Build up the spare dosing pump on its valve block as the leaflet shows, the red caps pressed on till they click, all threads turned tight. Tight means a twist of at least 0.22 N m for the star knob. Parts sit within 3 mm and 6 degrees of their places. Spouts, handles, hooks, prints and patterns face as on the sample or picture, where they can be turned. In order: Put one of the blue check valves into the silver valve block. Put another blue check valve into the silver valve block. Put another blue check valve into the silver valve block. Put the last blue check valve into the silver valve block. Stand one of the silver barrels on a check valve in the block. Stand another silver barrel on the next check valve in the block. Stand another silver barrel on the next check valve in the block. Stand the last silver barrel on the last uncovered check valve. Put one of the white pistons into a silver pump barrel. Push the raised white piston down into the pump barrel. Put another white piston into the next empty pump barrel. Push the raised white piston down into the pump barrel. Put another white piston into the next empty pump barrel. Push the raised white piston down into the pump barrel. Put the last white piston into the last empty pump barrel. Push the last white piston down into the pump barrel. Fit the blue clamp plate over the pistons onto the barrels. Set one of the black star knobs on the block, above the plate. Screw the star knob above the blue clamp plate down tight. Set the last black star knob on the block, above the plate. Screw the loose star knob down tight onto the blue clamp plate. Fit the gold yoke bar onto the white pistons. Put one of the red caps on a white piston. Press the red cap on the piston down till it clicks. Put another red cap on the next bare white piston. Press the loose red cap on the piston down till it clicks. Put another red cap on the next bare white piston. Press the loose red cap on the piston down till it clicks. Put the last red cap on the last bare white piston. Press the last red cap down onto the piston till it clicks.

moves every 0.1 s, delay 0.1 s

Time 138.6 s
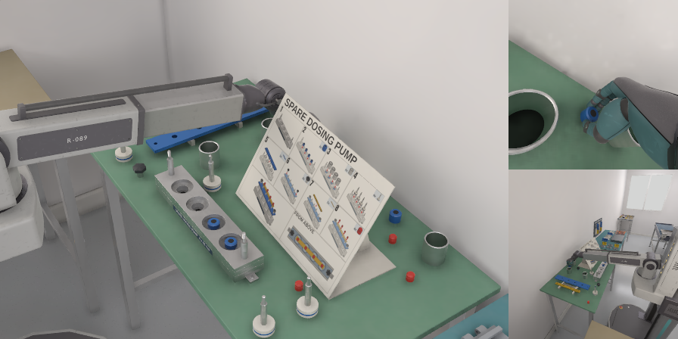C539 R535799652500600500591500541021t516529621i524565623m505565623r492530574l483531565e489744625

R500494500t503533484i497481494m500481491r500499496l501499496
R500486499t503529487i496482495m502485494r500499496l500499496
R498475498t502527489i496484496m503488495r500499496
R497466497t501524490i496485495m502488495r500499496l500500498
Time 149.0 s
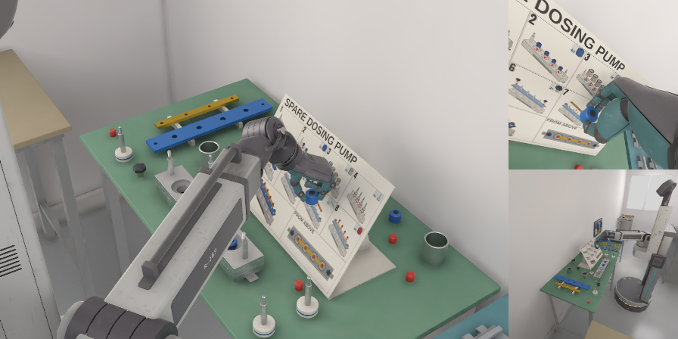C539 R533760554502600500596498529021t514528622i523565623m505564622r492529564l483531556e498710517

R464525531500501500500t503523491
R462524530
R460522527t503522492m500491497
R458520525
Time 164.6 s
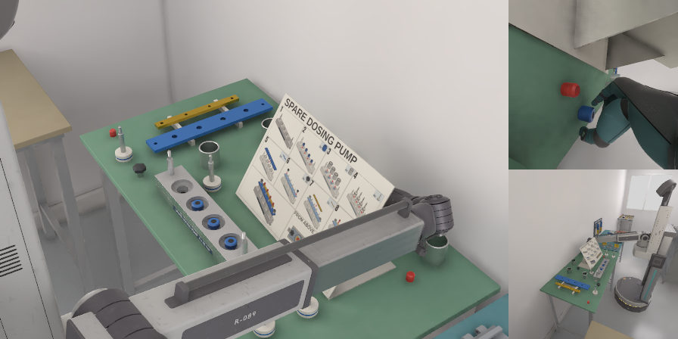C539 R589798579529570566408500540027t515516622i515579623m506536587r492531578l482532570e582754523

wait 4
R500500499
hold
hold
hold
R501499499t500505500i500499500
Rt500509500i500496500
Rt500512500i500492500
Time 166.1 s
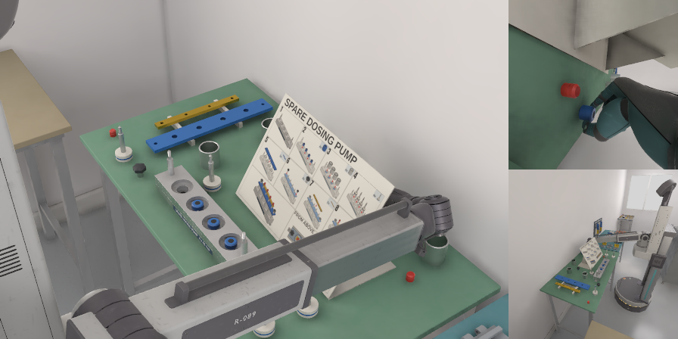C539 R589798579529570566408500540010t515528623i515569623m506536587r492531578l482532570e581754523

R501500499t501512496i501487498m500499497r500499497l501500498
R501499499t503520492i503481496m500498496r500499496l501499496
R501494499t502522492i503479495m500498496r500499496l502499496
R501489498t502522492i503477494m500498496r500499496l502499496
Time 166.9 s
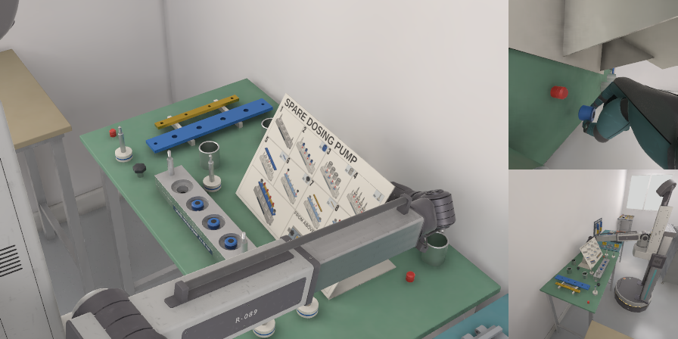C539 R589790572531570565409500542006t515529622i516567623m507532579r492529571l484530562e580747516

R500494456500503500500m500499496r500499496
R500499455500503500500m500499496r500499496l500500498
R501503459500503500500m500499496r500499496l500500498
R500506465500503500500
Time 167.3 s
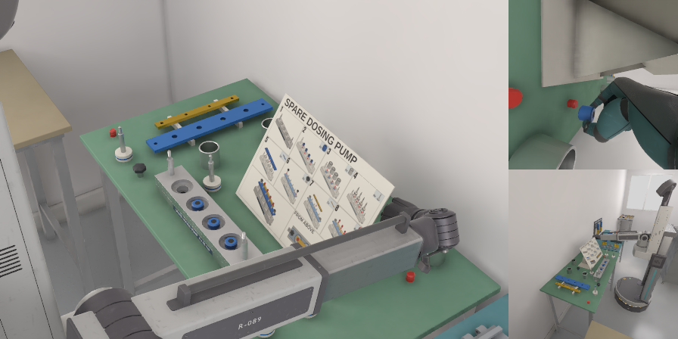C539 R588789553534569564412500547005t515529622i516567623m507531574r492528567l483530558e577746498

R500510474m500500497r499500497l500501499
R501512481500501501500
R501511490
R501510497499501500500m500501498r500501498
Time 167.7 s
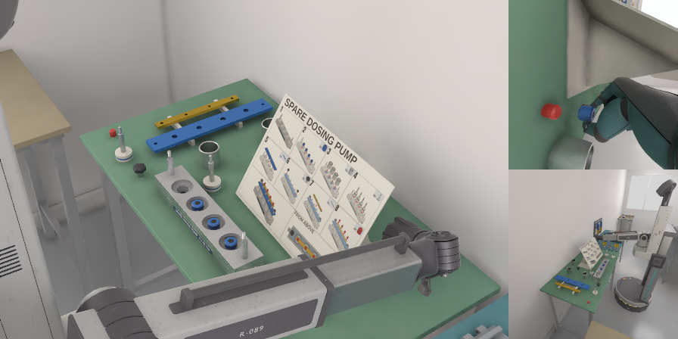C539 R588794545535569563412500548006t515529622i516567623m507531572r492528565l483531557e576750490

hold
hold
hold
R501502499501500501500
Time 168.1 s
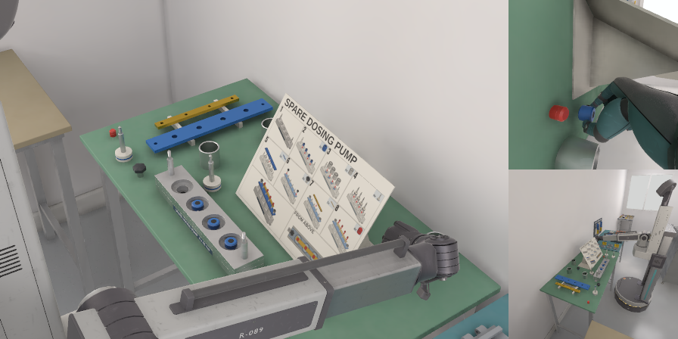C539 R588795545535570562413500549006t515529622i516567623m507532570r492529565l483531557e575751491

R501504498502500503500
R501505499
R501504500
R501504500
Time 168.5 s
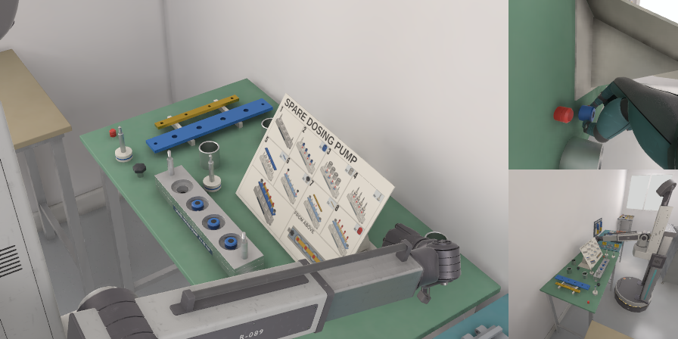C539 R588797545534570564413497549006t515529622i516567623m507532570r492529565l483531557e576753490

R501504499
R501503499
R500503500
hold
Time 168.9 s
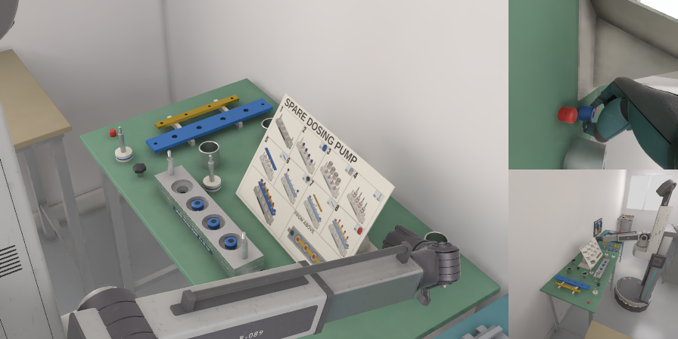C539 R589798545534570564413497549006t515529622i516567623m507532570r492529565l483531557e576754490

hold
Rt504521492i502478494r500500498
hold
R501500499t503516495i502483496r500500499
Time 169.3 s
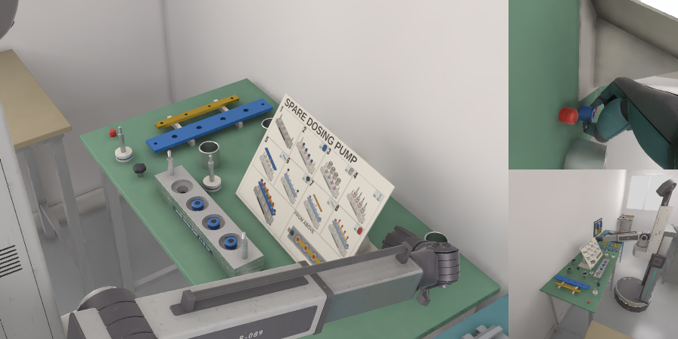C539 R588798545534570563413497549006t515529622i515567623m507532570r492529564l483531557e576755490

Rt501505498i502494499
R501499500t499500500i501500500r500500501l500500501
Rt500499500i501500500l500500501
Ri500501500l501500500
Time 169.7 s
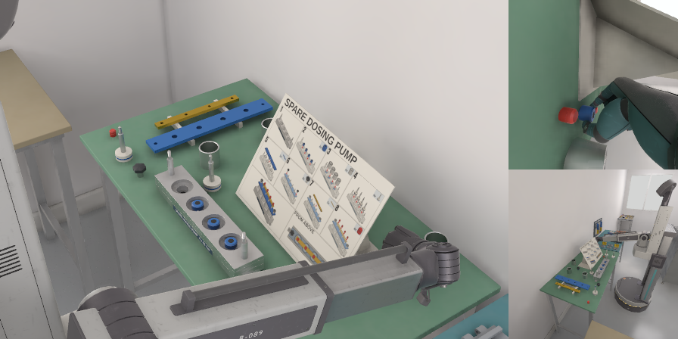C539 R589798545534570563413497549008t515527622i516569623m507532570r492529565l483531557e576754490

Rt500499500r500500499l500500499
R500499499t500497500i500503500
R499497496t500492500i500506500m500500504r500500503l500500503
R498494493t500490500i500509500m500501507r499501506l500500505
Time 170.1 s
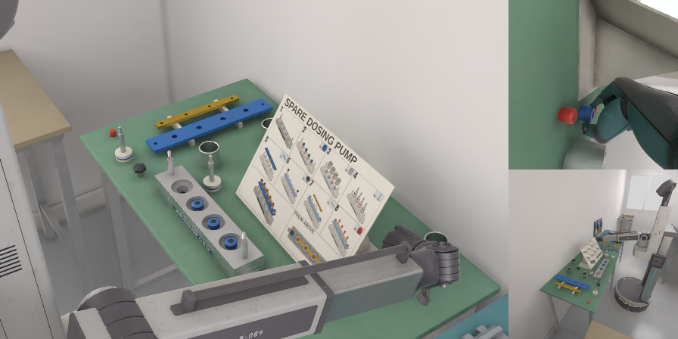C539 R588798544534570563413497549013t515524622i516572623m507532571r492529565l483531557e576754489

R495489490i499507500m500503512l500500510
R494486488m500502511l500500505
R496487491m500503508r500501503l500501508
R499491497m500501504r500501503
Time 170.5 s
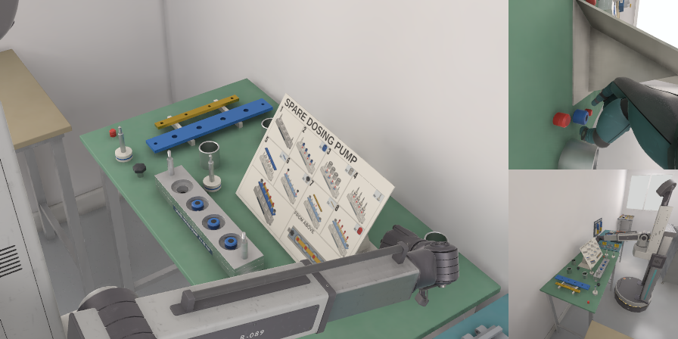C539 R586792540534570563413497549026t515516622i515579623m507535583r492530572l482531564e573749486

R501494500m500501503r500501503
R501495500r500501503
Rm499501502r500501503l500501502
Rl500501502
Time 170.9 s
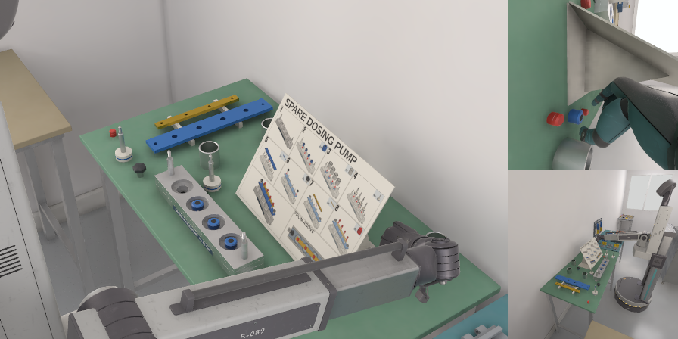C539 R586790540534570563413497549027t515516622i515579623m507536586r492531577l482532569e573747486

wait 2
Rt500499500i500502500
Rt500494501i502508500m500506511
Rt500485501i503516498m499525528
Rt500479500i506520496m498545533
Rt500480499i506516496m501555524
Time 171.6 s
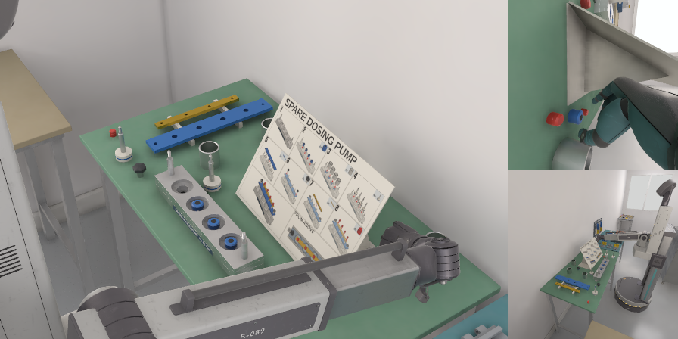C539 R586790540534570563413497549049t515506623i518591622m505550606r492532578l482532570e573748486

Ri505509498m502545510
Ri503504499m502528502
hold
hold
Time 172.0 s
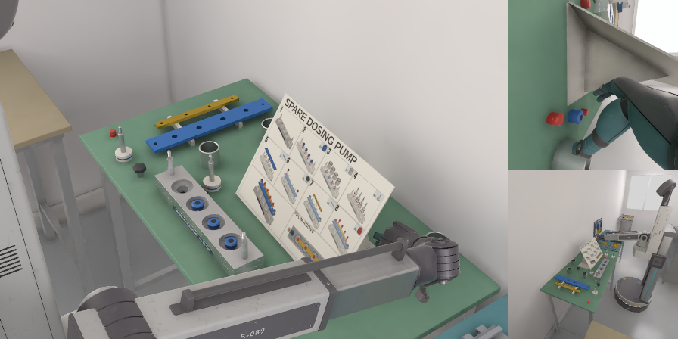C539 R586790540534570563413497549093t515490622i524603619m506603623r492532578l482532570e573748486

R501498500498500501500t500504500i500497501m500496499
R501495500495501502500t500508500i500493502m500491499
R501492501492502504500t500510500i500490503m500489500
R501490501490503506500t500511500i500491502m500489500
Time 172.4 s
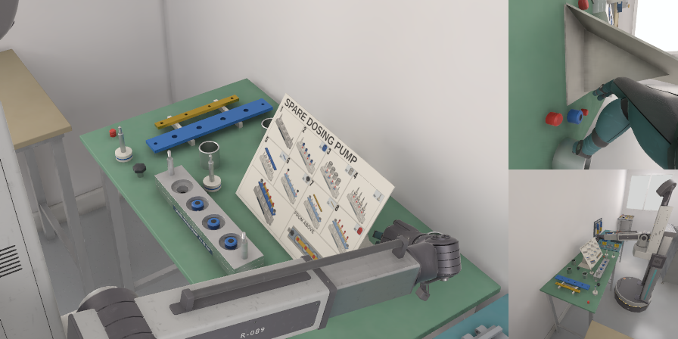C539 R586789540533573560413498550088t515495622i524599621m506599623r492532578l482532570e574744488

R501489501488504507500t500511500i500492502m500489500
R502487502487504508500t500511500i500491501m500489500
R503486504486504509500t500508500i500491501m500495500
R504487507485504509500t500501500m500496500
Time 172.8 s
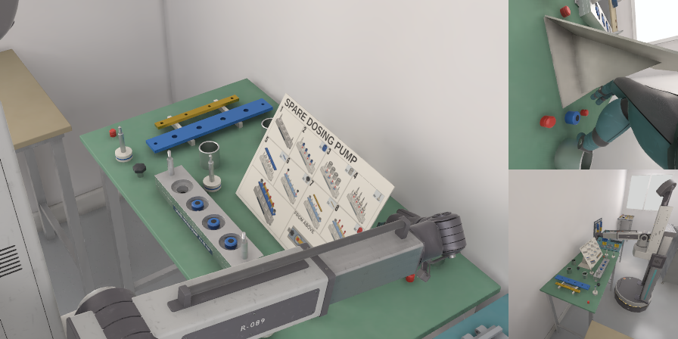C539 R586785540527586543417498555063t515508622i524588623m506585623r492532578l482532570e577735495

R505492510485504510500t500499500
R506496512486504510500t500500499m500499500
R506502512486504510500t500503500
R505506510487504510500t500504500m500497500r500499499
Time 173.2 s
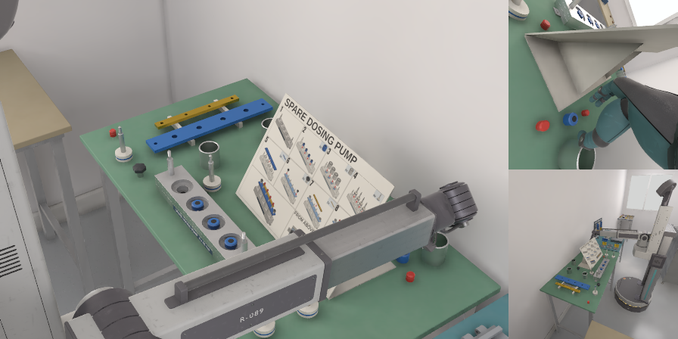C539 R588782544515596521420499560059t515510622i524583623m506583623r492532578l482532570e585730508

R504508506488504509500t500499500i500501500m501500500
R503509503489504508500t500499500i500502500m501500500
R502511502492503507500t500507499i500498500m500497499r500500498l501500499
R501512501495502505500t500500501i500501500m499501500r499500500l500500501
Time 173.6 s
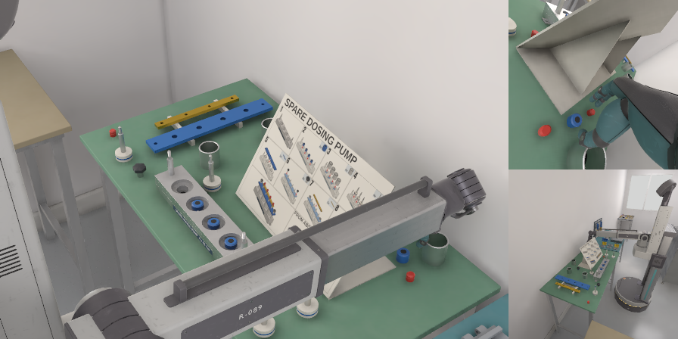C539 R589786546503600503424500565058t515511622i524584623m507582623r492531578l482532570e591733516

R501511500t500502500m499500500l500500501
R501509499t500497500i500500499m500502500r500500501
R501505499t500499500i500499500m500501500
hold
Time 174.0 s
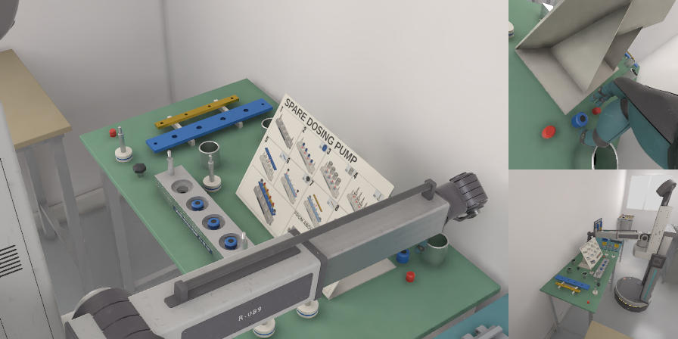C539 R589791546500600500425500566055t515513622i524584623m506582623r491531578l481532570e592737517

R500500500
hold
hold
hold
R501504499t500504500i500499500m500497500
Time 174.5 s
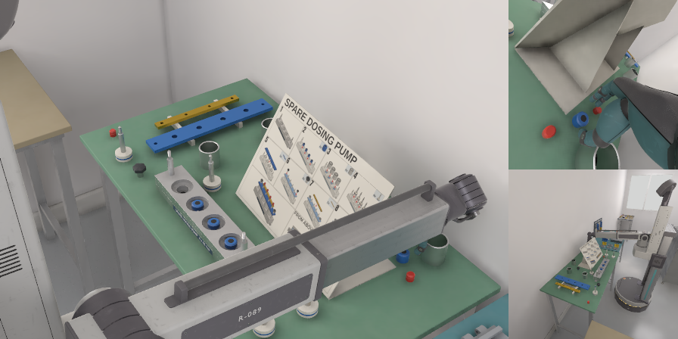C539 R589791546500600500425500566056t515512622i524583623m506583623r492531578l482532571e591737517

R501508498t500507500i500495500m500493500
R501512498t500510500i500492500m500490500
R500513499t500509500i500491500m500489500
R500512499i500492500m500489500
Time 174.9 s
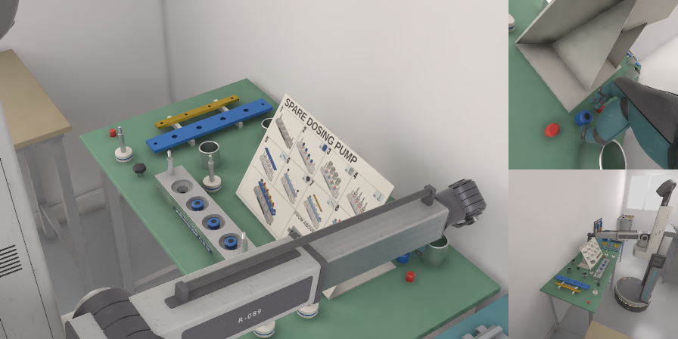C539 R589796546500600500425500566039t515521622i524576623m506573623r492531578l482532571e592741516

R501509499t500504500i500492500m500495500
R501506499t500503500i500492500m500495500
R500504500t500503500i500493500m500497500
R500502500t500505500
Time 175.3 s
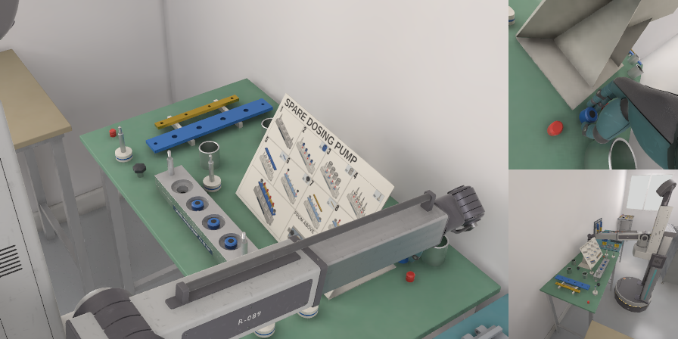C539 R589798546500600500425500566027t515525622i524568623m506566623r492531578l482532571e592743516

Rt500507498i499494499m500497499r500500499
Rt502523492i498488497m500490496r500499496l501500497
Rt504534484i497481494m499483492l502499496
Rt504533485m499484493r500499496
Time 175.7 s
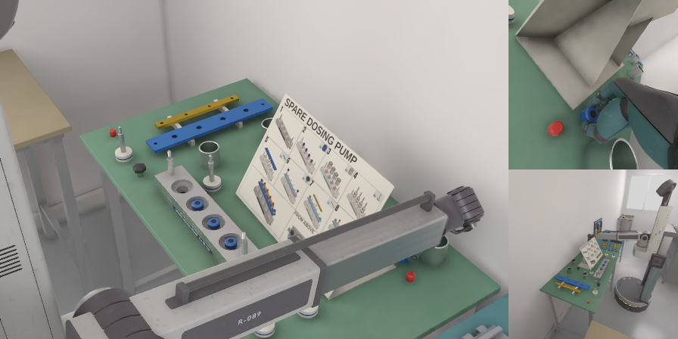C539 R589799546500600500425500566023t515527622i524565623m506565623r492531577l482532569e592744516

Rt504531486i498481495m499484493r500499496l502500496
R501499499t504530487r500499496l502500496
R499494499t503527488i498482495m500485494r500499496
R499488499500499500500t503523491i497486496m500488495r500499496l501499496
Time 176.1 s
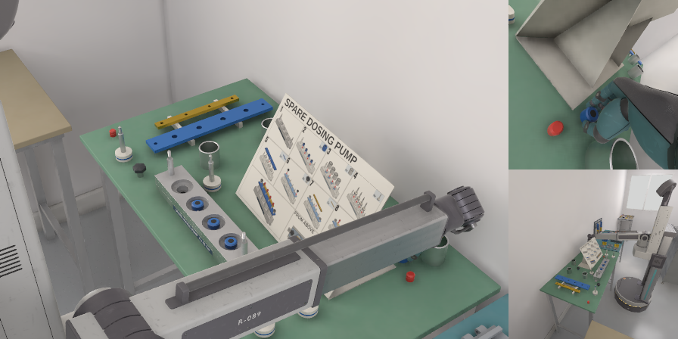C539 R589798546500600500425500566021t515528622i525564623m505564622r492530573l484531564e592744516

R503487501500495500500t502516495i497490498m501492498r500499496l500499496
R508490501500490500500t502510497i498494499m501495499r500499496
R509491496500485500500t501509498m500496499r500499496l500500497
R507490487500484500500t501508498i499495499r500500496
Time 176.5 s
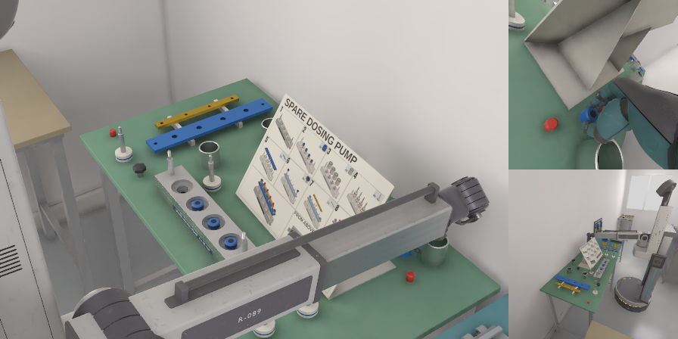C539 R590793545500600500416500555023t515526622i524564623m506565623r492528568l483530559e595739519

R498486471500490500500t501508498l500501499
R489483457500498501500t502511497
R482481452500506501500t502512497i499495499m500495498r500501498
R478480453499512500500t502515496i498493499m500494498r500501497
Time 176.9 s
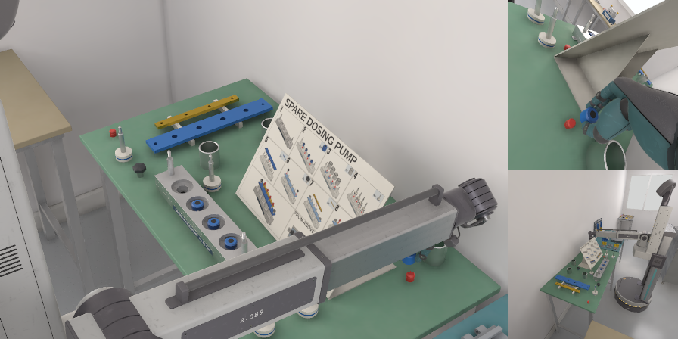C539 R587786530500600501414499551023t515526622i524564623m506564623r492529566l483531557e591733505

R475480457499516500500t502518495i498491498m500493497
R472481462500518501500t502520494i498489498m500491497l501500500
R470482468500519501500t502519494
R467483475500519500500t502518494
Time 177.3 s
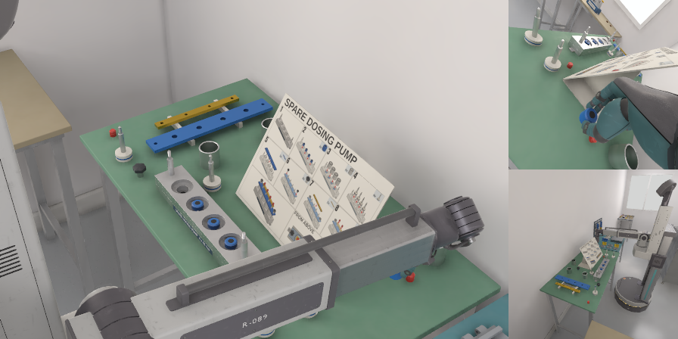C539 R576779514500600501427499569014t516532621i523561622m506562622r492529564l483531557e579727489

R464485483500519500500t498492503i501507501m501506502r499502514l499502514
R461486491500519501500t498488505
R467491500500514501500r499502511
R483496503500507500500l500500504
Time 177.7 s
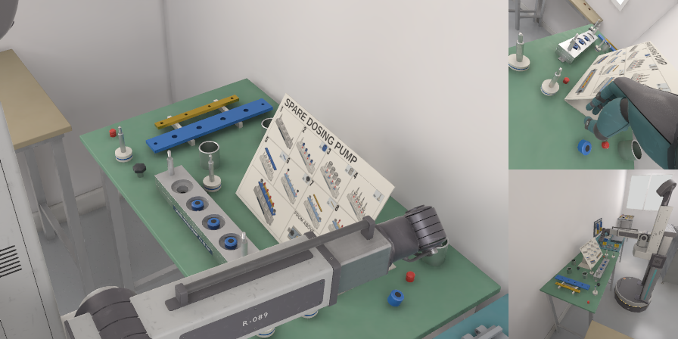C539 R559772509500600501451499587016t515532622i524563623m507564623r492531578l482532569e554721474

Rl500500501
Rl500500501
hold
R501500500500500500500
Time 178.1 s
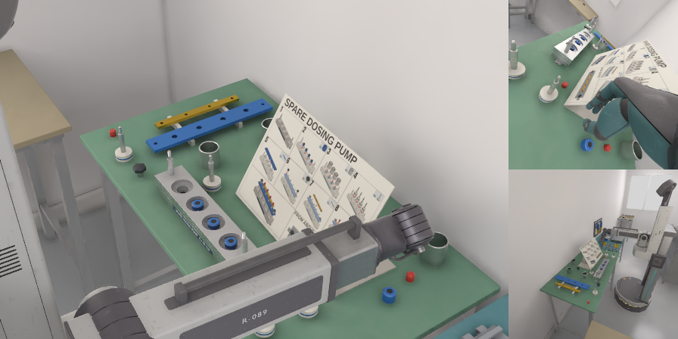C539 R558772509501600501452500588018t515531622i524564623m507564623r491531578l482532570e552720474

R501499499500502500500t500497500i500504500m500503500
R502499498500505500500t500494500i500507500m500507500
R503499498500509500500t500490500i500510500m500510500
R504499497500512500500t500489500i500511500m500511500
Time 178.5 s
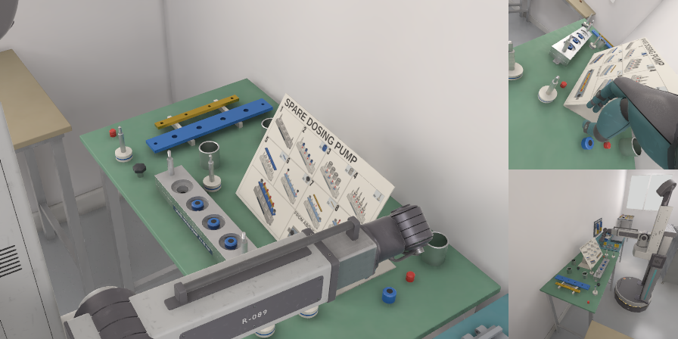C539 R558771509501600501459500591030t515526622i524570623m507570623r491531578l482532570e551720473

R505499496500515500500t500488500i500511500m500511500
R506499496500517500500t500490500i500509500m500509500
R507501496500518500500
R508502496500518500500
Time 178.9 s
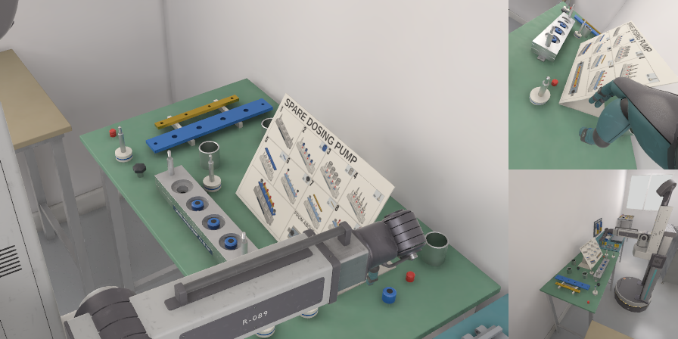C539 R560771507501600500483500598054t515513622i524582623m507582623r491531578l482532570e547720469

R509504497500518500500
R509506497500518500500
R509507499501519500500
R510508500500519500500
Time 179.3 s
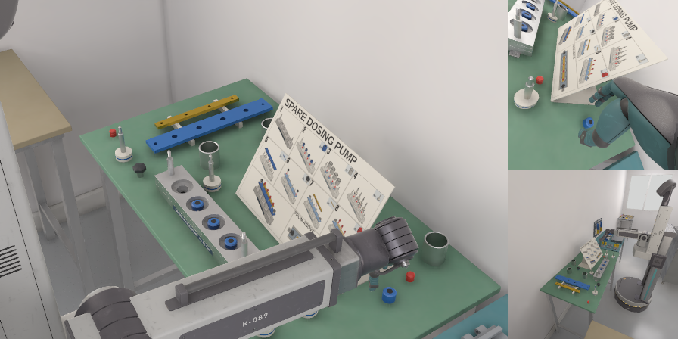C539 R564774506500600500511500599055t515512622i524582623m507583623r491531578l482532570e543722466

R510509502500518500500
R511509503500518500500
R511510505500519500500
R511511507500519499500
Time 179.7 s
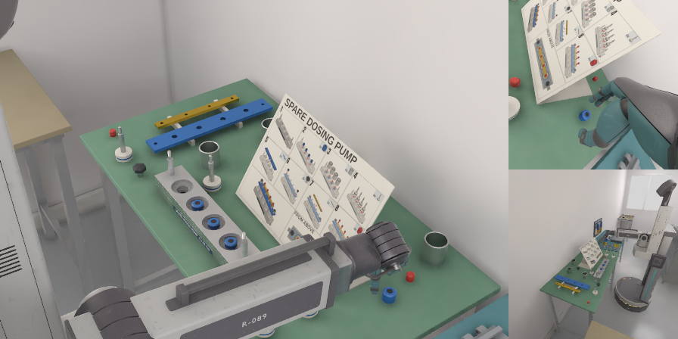C539 R568778508499600500538500592055t515512622i524582623m507583623r491531578l482532570e540725468

R511511508500518499500
R511511509500518500500
R510511510500518500500
R510510509500518500500
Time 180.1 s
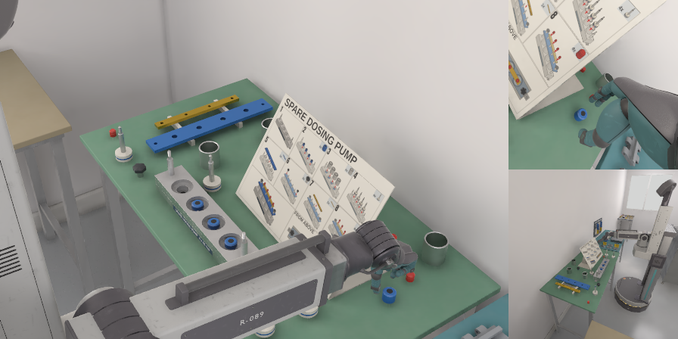C539 R573783511500600500562500579055t515512622i524582623m507583623r491531578l482532570e538729474

R509509508500517500500
R508509507500516500500
R507509505500513500500
R507509504501509499500
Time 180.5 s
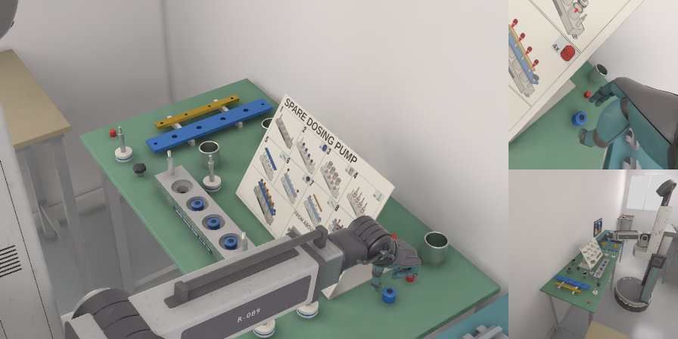C539 R576787514499600500578501562055t515512622i524582623m507583623r491531578l482532570e537732480

R505510502500505499500
R503511501
R502508500
hold
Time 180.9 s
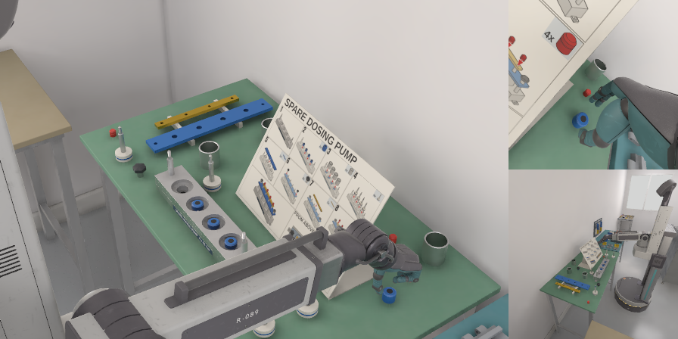C539 R577791515500600500581500558055t515512622i524582623m507583623r491531578l482532570e537736482

hold
R501504499t500501500i500503500m500499500
R500508499t500505500i500499500m500496500
R500511500t500508500i500495500m500492500
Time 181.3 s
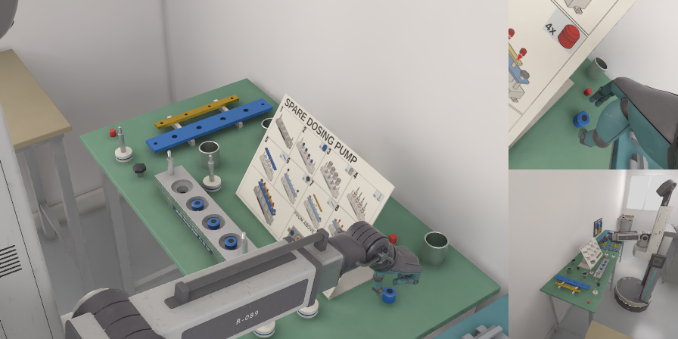C539 R577792515500600500581500559054t515513622i524584623m507582623r491531578l482532570e537737481

R500513500t500511500i500491500m500490500
R501512500i500492500m500489500
R501510500i500493500m500489500
R501507499t500503500i500493500m500494500
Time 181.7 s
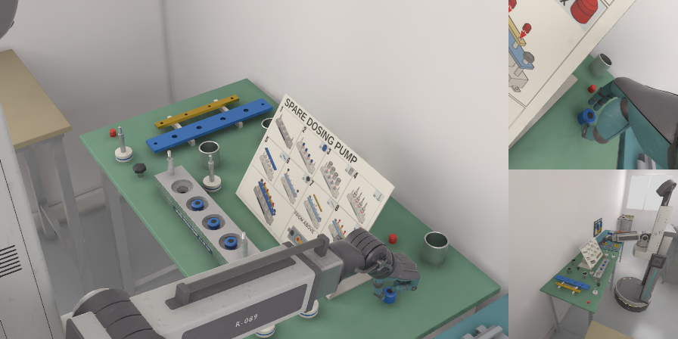C539 R577797515500600500581500559033t515524622i524574623m507569623r491531578l482532570e537741482

R501504499t500504500i500491500m500495500
R501502500i500492500
Rt500501499i500496499m500499499
Rt501514495i499493498m499493497r500499497l501500499
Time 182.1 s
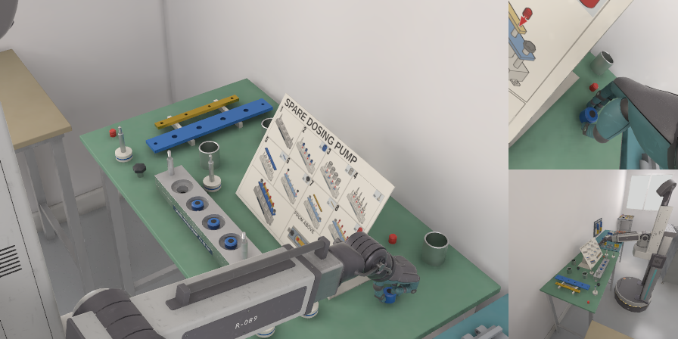C539 R577798515500600500581500559026t515525622i524566623m507565623r491531578l482532570e537742482

Rt503525491i498488497m499488495r500499496l502499496
Rt503526490i498487496m499487495r500499496
Rt503526490i498485496m499486495r500499496l502499496
R501499500r500499496l502499496
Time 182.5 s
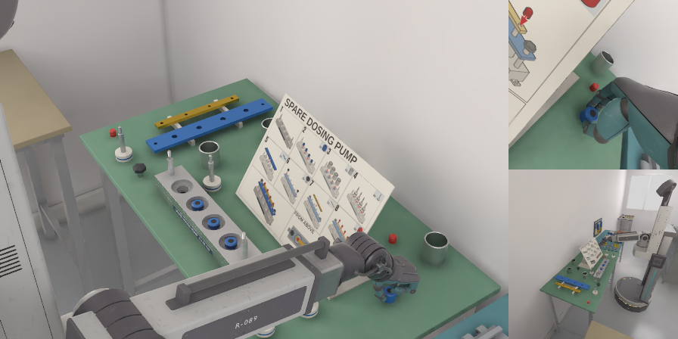C539 R577799515500600500581500559022t515528621i524565623m506564622r492530575l483531566e537742482

R498494500i498486496r500499496l501499496
R496489501501501501500t502524491m500488495r500499496l501499496
R497488501501506501500t502522492i498488497m500489495r500499496l501500497
R498488500500511500500t502520493i498489497m500491496r500499496l501500497
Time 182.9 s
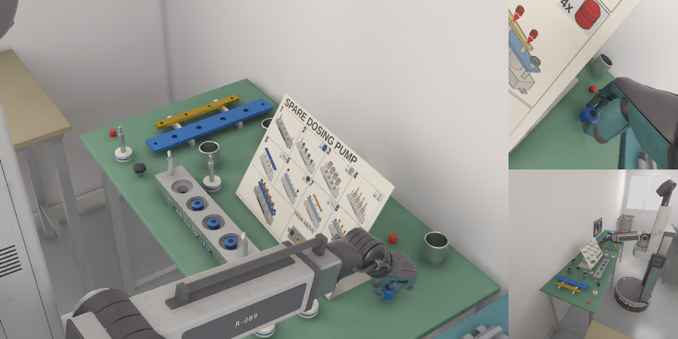C539 R575795516500600501583500555022t515527622i524565623m506563623r492529571l484530561e535739482

R499487498500515500500t501519493i498490497r500499496l500500498
R500486498500517500500t501518494m500492496r500499496l500500498
R500486497500518500500t501520493i499489497m500490496r500500496l500501499
R500485497500519500500t502525490i498485496m500487494l500501499
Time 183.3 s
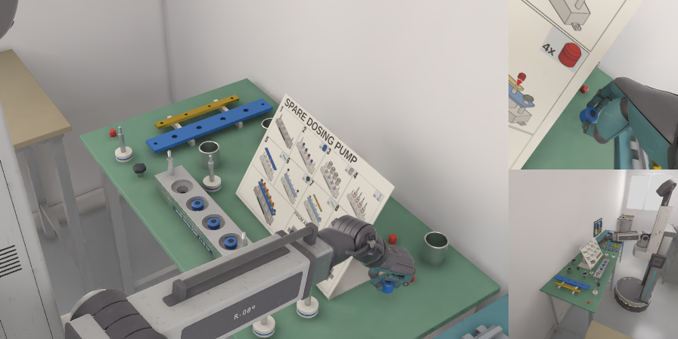C539 R575789515500600501594500534022t515527621i524565623m506564622r492528567l483530558e531734486

R500485497500519500500t503532486i498482495m500484493r500500497
R500486498499519501500r500500497
R499485498499519501500t504533485i497480494m499482492
R499485497500519500500t504532486i497481495m499483493r500501498
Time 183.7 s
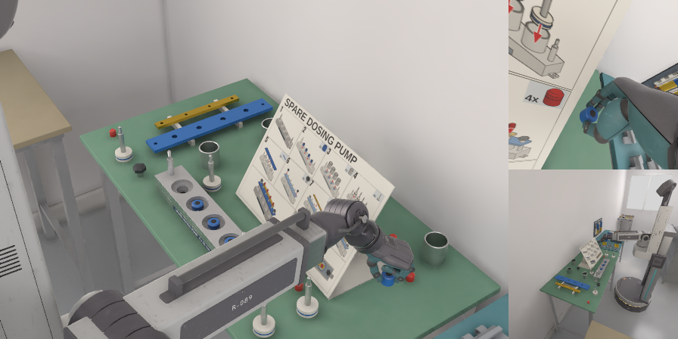C539 R574783514500600500600500509021t515528621i525565623m506564622r492528565l483531557e529730490

R498485498500519500500t503530487i497483495m499484493
R498486498500519500500t503528489i497484496m500486494l501500500
R498486498500519500500t502523491i497487496m500488495
R497486498500519501500t502520493i498489497m500490496
